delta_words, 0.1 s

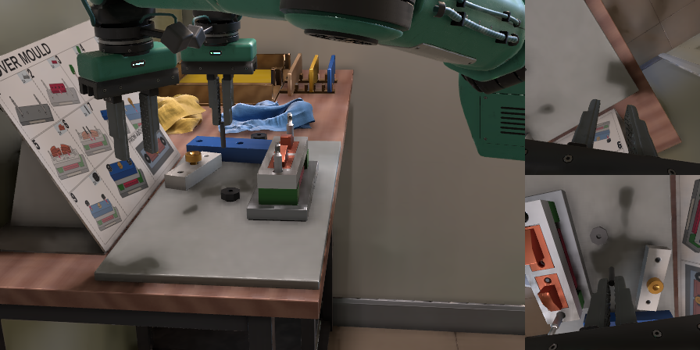R -74 312 1132, 0 100 0, -99 0 15, 7. L -166 274 872, 0 100 0, -78 0 -63, 30. Base. Camera 1298, -1 34 94, 100 3 0

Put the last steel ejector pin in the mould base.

R right 43 up 20 near 17 tipaway 0 close 6 L right 0 B500500500
